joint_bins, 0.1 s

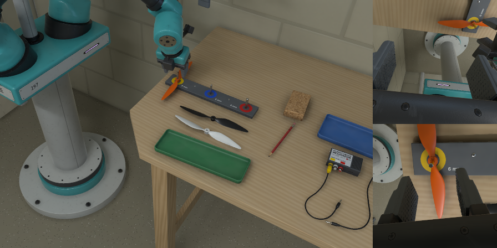R joints -31 51 99 1 34 -72, 569 97 881, -6 32 -94, 98 20 0, 52. L joints -11 24 99 -22 62 22, 598 259 1080, 0 0 -100, 0 -100 0, 94. Camera 1141 -767 1658, -37 61 -71, 84 54 3

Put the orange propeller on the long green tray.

128 129 128 128 127 128 140 128 128 128 128 128 128 255
